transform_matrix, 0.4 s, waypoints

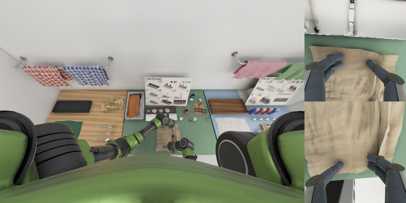R 145 -154 17, 0 0 -100, 0 -100 0, 56, tips 0 -37 146, 12 36 147, -12 37 147. L 323 -141 17, 0 0 -100, 0 -100 0, 55, tips 0 35 146, 12 -36 146, -12 -37 147. Base. Head 0 63. Camera 93 0 960, 46 0 -89, 0 -100 0
right matrix: 1.000 0.000 0.001 0.145 0.000 -1.000 -0.004 -0.154 0.001 0.004 -1.000 0.017; gripper: 0.056; thumb: 0.000 -0.037 0.146; index: 0.012 0.036 0.147; middle: -0.012 0.037 0.147
left matrix: 1.000 0.000 0.003 0.323 0.000 -1.000 0.001 -0.141 0.003 -0.001 -1.000 0.017; gripper: 0.055; thumb: 0.000 0.035 0.146; index: 0.012 -0.036 0.146; middle: -0.012 -0.037 0.147
base: 0.000 0.000 0.000
head: 0.002 1.093

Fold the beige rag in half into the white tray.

right matrix: 1.000 -0.007 0.000 0.144 -0.007 -1.000 -0.007 -0.154 0.000 0.007 -1.000 0.014; gripper: 0.039; thumb: 0.000 -0.032 0.146; index: 0.012 0.030 0.147; middle: -0.012 0.035 0.147
left matrix: 1.000 -0.003 0.000 0.323 -0.003 -1.000 -0.004 -0.142 0.000 0.004 -1.000 0.016; gripper: 0.033; thumb: 0.000 0.027 0.146; index: 0.012 -0.031 0.146; middle: -0.012 -0.036 0.147
